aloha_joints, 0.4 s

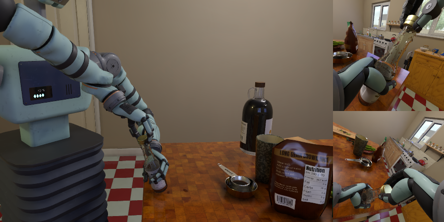R joints 116 25 -104 116 -150 72 -69, 400 95 183, 8 23 -97, 99 13 11, 21, tips 14 22 104, 18 55 105, 3 55 105. L joints 4 39 -31 120 24 -33 92, 415 101 58, 24 -82 -52, -97 -21 -11, 4, tips 13 -27 101, 19 -48 102, 4 -40 99. Torso joints 323. Camera 878 -349 429, -64 73 -25, 75 66 0
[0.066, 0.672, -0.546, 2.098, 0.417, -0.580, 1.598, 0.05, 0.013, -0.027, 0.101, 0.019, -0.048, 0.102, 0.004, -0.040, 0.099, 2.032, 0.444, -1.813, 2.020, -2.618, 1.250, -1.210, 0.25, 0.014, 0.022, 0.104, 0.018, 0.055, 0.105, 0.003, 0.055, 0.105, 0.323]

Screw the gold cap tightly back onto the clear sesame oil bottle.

[0.061, 0.670, -0.547, 2.089, 0.415, -0.570, 1.597, 0.00, 0.019, -0.060, 0.085, 0.017, -0.036, 0.097, 0.004, -0.032, 0.094, 2.049, 0.425, -1.818, 2.011, -2.604, 1.270, -1.221, 0.07, 0.017, 0.048, 0.094, 0.017, 0.039, 0.099, 0.004, 0.045, 0.101, 0.323]
